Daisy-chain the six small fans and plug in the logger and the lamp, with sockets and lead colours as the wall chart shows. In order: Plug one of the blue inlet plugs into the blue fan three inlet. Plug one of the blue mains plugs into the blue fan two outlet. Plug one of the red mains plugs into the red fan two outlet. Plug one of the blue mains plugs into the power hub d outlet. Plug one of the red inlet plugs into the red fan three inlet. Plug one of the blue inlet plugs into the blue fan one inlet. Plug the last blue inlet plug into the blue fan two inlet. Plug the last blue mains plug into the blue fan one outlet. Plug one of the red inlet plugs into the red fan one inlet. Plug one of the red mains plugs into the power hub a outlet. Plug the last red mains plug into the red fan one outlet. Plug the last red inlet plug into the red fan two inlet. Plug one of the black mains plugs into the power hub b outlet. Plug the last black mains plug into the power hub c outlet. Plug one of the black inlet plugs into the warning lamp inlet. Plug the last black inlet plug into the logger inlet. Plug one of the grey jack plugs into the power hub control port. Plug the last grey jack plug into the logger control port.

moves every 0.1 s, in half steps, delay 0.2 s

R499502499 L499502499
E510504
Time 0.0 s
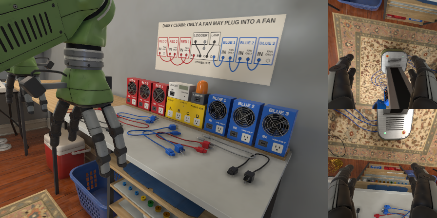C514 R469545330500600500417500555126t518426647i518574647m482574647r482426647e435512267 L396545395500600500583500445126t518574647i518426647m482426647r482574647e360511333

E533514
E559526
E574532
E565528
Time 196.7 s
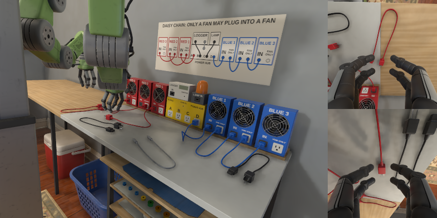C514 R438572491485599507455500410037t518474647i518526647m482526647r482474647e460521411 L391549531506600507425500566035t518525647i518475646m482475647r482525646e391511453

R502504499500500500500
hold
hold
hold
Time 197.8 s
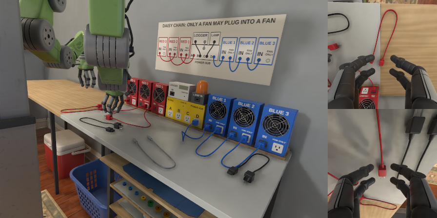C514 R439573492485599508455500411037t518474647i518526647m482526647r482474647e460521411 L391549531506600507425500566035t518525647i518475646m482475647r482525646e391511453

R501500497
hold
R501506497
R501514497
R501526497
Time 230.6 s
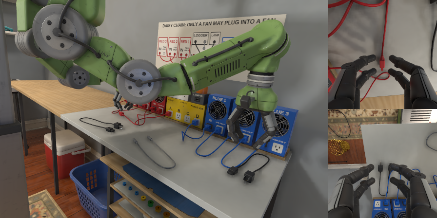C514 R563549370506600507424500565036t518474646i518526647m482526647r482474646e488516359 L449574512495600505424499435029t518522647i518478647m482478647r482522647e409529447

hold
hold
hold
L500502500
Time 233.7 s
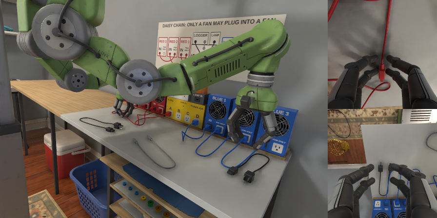C514 R563549370506600507424500565036t518474646i518526647m482526647r482474646e488516359 L450583511496600505425500434013t518514647i518485647m482484647r482514647e409531445

Lt500495500i500505500
Lt500495500i500505500r500499499
Lt500495500i500506500
Lt500494499i500507499
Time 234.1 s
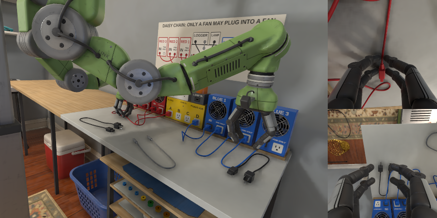C514 R563549370506600507424500566036t518474646i518526647m482526647r482474646e488516359 L450583511496600505425500434003t518509647i518490647m482484647r482515647e409531445

Lt500492499i500508499
Lt500491495i500512494m500511496r500490496
Lt500479488i500529483m500527487r500474487
Lt500469480i500542471m500540476r500461476
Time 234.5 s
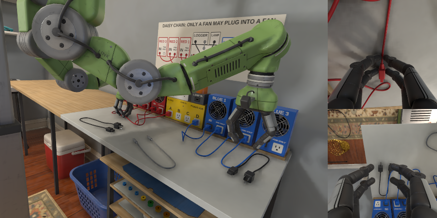C514 R563549370506600507424500565036t518474646i518526647m482526647r482474646e488516359 L450583511496600505425500434002t518508649i518490649m482484647r482514647e409531445

L498498501t500466478i500544467m500542472r500458472
L497488499m500541473r500459473
L488480500498502504500
L472476503491506512500
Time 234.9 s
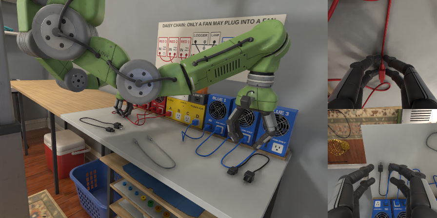C514 R563549370506600507424500565036t518474646i518526647m482526647r482474646e488516359 L450583511496600505425500434000t518507648i518491647m482487646r482512646e409531445

L457480507481514523500
L448486510474520534500
L445494510469524542500
L444500508470524546500
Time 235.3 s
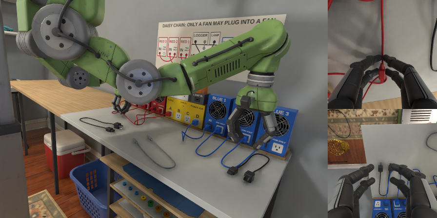C514 R563549370506600507424500566036t518474646i518526647m482526647r482474646e488516359 L444578511485599497421486440000t518507648i518491647m482487646r482512646e412526451

L444504508472524550500i500543468
L443506506474524551500
L445506505479522543500
Re503496501 L449508505484518535500e524462528
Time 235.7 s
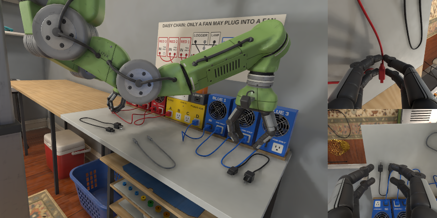C514 R563549370506600507424500565036t518474646i518526647m482526647r482474646e488516359 L432577513453586483423450460000t518507648i518492647m482487646r482512646e419516461

L461512505491512524500e514476520
L476516503e505494509
L487518501499502503500e498504501
hold
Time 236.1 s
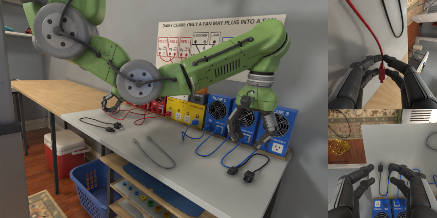C514 R563549370506600507424500565036t518474646i518526647m482526647r482474646e488516359 L422578514433572481433431474000t518507648i518492647m482487646r482512646e422512465

hold
hold
Lt500467479i500543469
Lt500476485i500533478m500532481r500469481
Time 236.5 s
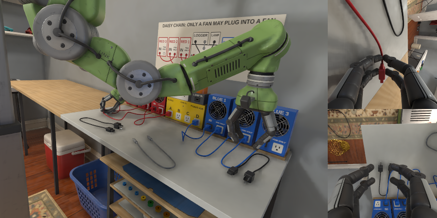C514 R563549370506600507424500565036t518474646i518526647m482526647r482474646e488516359 L421580514433572481433430474000t518507648i518492647m482487646r482512646e422513465

Lt500498495i500508494m500510495r500491495
Lt500515498i500487499m500491500r500510500
Lt500518499i500482500m500487500r500513501
Lt500518501i500479501m500486501r500514501
Lt500508501i500489501m500492501r500508501
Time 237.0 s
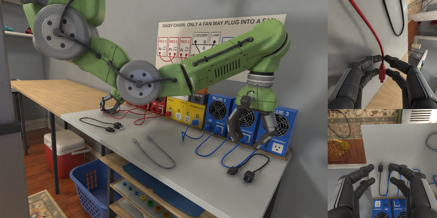C514 R563549370506600507424500565036t518474646i518526647m482526647r482474646e488516359 L421580514433572481433430474019t518519646i518484646m482482646r482518646e422513465

Lt500501500i500497500m500498500r500502500
Lt500498500i500501500
L499492498m500501500
L499482498501500497500
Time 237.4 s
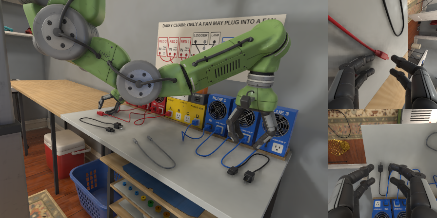C514 R563549370506600507424500565036t518474646i518526647m482526647r482474646e488516359 L421580514433572481433430474036t518526646i518474646m482474647r482526647e422513465

L497480499507500481500
L493482500514500461500
L491484496521500445500
L488484496524500439500
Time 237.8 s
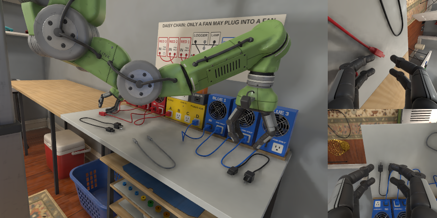C514 R563549370506600507424500565036t518474646i518526647m482526647r482474646e488516359 L421576514443581485424441471034t518525646i518475646m482475647r482525647e416514459

L488486496524500439500
L491488496523500442500
L495490499519500454500
L496492498511500468500
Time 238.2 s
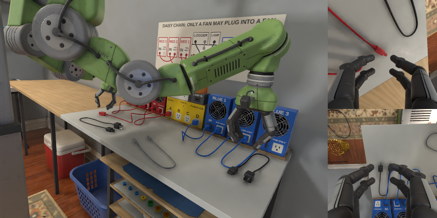C514 R563549370506600507424500566036t518474646i518526647m482526647r482474646e488516359 L420573514482598501408484465034t518525646i518475646m482475647r482525647e401523443

L497496499506500482500
hold
hold
hold
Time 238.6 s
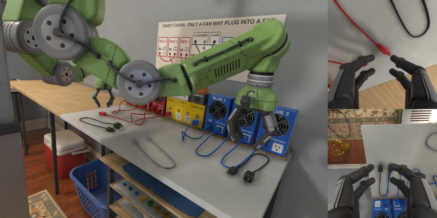C514 R563549370506600507424500565036t518474646i518526647m482526647r482474646e488516359 L421572514498600506407500464034t518525646i518475646m482475647r482525647e398526438

L501500497500492500500
L503498493501482502500
L509494488503468501500
L512492486504454502500
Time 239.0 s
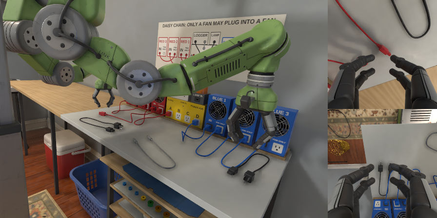C514 R563549370506600507424500565036t518474646i518526647m482526647r482474646e488516359 L421571513497600506409500459034t518525646i518475646m482475647r482525647e398526438

L514490485504440502500
L516490483504432502500
L516494483502430503500
L514500485502430503500e511494510
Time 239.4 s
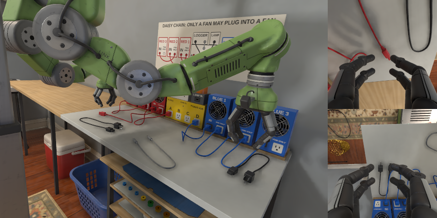C514 R563549370506600507424500565036t518474646i518526647m482526647r482474646e488516359 L424569510493599507432500427034t518525646i518475646m482475647r482525647e399527437

L512514488502440503500e509496506
L506526491502452503500
L504528495501472502500
L501524497500490500500
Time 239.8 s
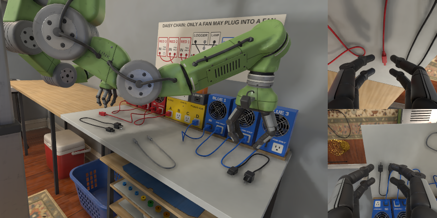C514 R563549370506600507424500565036t518474646i518526647m482526647r482474646e488516359 L426571508487599504469500405034t518525646i518475646m482475647r482525647e400527438

L497516499
L497510499
hold
hold
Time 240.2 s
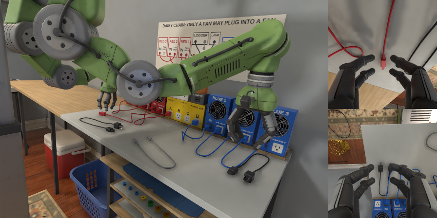C514 R563549370506600507424500565036t518474646i518526647m482526647r482474646e488516359 L426574508487599503473500404034t518525646i518475646m482475647r482525647e400529438

hold
L500510500
L501520502
L501532502
L501538502
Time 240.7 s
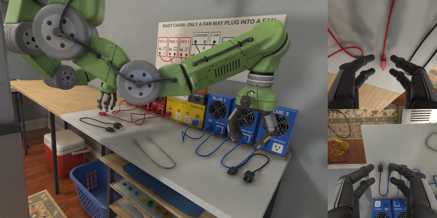C514 R563549370506600507424500565036t518474646i518526647m482526647r482474646e488516359 L427576508487599504473500404034t518525646i518475646m482475647r482525647e401529438

L500534500
L500526500
L499514503
L501504509
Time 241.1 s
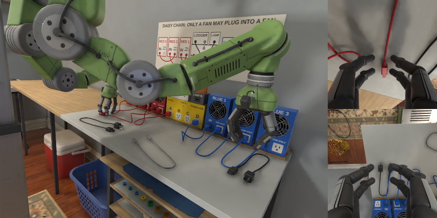C514 R563549370506600507424500565036t518474646i518526647m482526647r482474646e488516359 L427582508486599503473499404034t518525646i518475646m482475647r482525647e401531438

L503494512
L503488517
L504488519
L504490519
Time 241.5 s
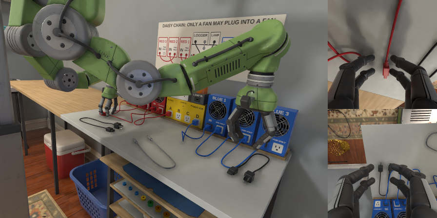C514 R563549370506600507424500565036t518474646i518526647m482526647r482474646e488516359 L428581510487599503473500404034t518525646i518475646m482475647r482525647e402531440

L503496517
L504498519
L503502517
L504504514
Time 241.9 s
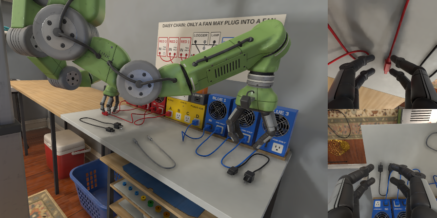C514 R563549370506600507424500565036t518474646i518526647m482526647r482474646e488516359 L429580514487599503473500404034t518525646i518475646m482475647r482525647e403529444

L502506511
L501506506
L500504504
L499504503
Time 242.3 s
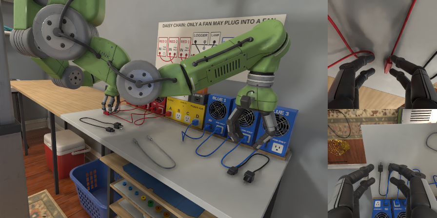C514 R563549370506600507424500565036t518474646i518526647m482526647r482474646e488516359 L430580517486599503473500404034t518525646i518475646m482475647r482526646e404529446

hold
Lr500498500
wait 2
L493500500502506499500
L486492499502516499500
L473480498499532498500r500498500
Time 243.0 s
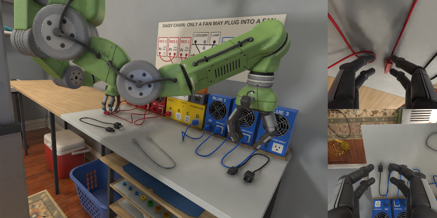C514 R563549370506600507424500565036t518474646i518526647m482526647r482474646e488516359 L430580517486599504473500404034t518525646i518475646m482475647r482526646e404529446

L462470495499548498500r500500501
L452464494499564498500r500501500
L449462493499576498500
L449460496498582501500
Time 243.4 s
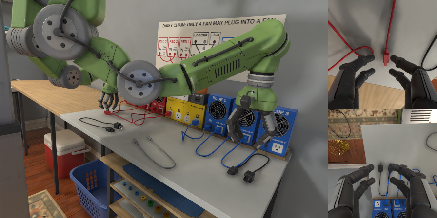C514 R563549370506600507424500565036t518474646i518526647m482526647r482474646e488516359 L424575517489599507448500414034t518525646i518475646m482475647r482524647e400528442

L449464496498584501500
L448466499498584501500
L446466500497584499500
L445464503498584501500
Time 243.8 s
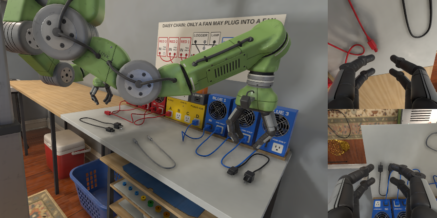C514 R563549370506600507424500566036t518474646i518526647m482526647r482474646e488516359 L414567516495599511410501457034t518525646i518475646m482475647r482525646e396525437

L447464504497584502500
L446464507497584502500
L444462508498582501500
L447462509498574501500
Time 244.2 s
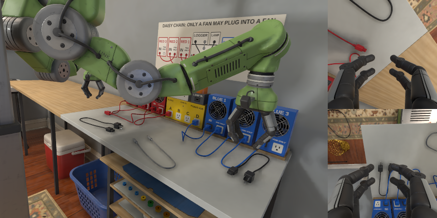C514 R563549370506600507424500565036t518474646i518526647m482526647r482474646e488516359 L403559517502599510401500515034t518525646i518475646m482475647r482525646e394519438

L454466509499562503500
L466474506499542503500
R499502498 L479484504499526503500
Re503496501 L488494500e498474504
